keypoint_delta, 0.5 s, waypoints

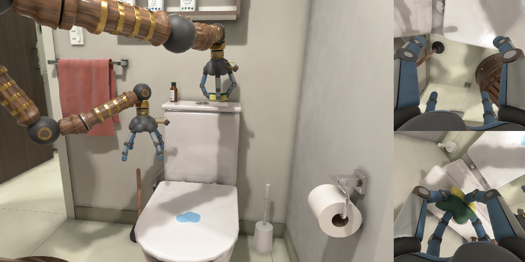R 105 143 1234, 7 98 21, -100 5 7, 63, tips 0 -41 178, 30 0 176, 2 42 178, -38 0 178. L -244 406 1142, 0 100 0, 76 0 -65, 195, tips 0 110 179, 110 0 179, 0 -110 179, -110 0 179. Camera 592, 0 25 97, 100 -1 0

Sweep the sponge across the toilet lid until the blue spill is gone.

R477511408482502501513500498t500508497i496500498m498489496r509500497 L500500500500500500500499500
